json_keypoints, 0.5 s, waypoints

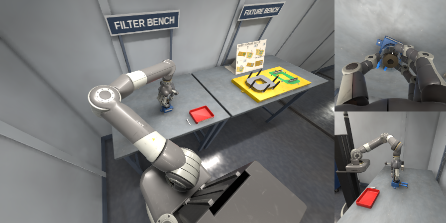R 513 -229 946, 0 0 -100, -14 99 0, 51, tips 0 -37 175, 30 19 177, 0 37 178, -30 23 178. Camera 4 114 1569, 53 -35 -77, -56 -83 0
{"arm": {"points": [512.6, -228.4, 1066.5, 517.7, -263.8, 946.5, 507.9, -193.4, 946.4], "thumb": [0.0, -36.8, 175.5], "index": [30.3, 19.0, 177.2], "middle": [0.0, 37.5, 177.8], "ring": [-30.3, 23.2, 177.8]}}

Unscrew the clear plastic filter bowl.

{"arm": {"points": [513.2, -229.1, 1067.4, 537.3, -243.1, 947.3, 488.9, -214.7, 947.4], "thumb": [0.0, -6.5, 165.0], "index": [30.3, 5.7, 171.9], "middle": [0.0, 21.3, 174.0], "ring": [-30.3, 6.9, 172.1]}}
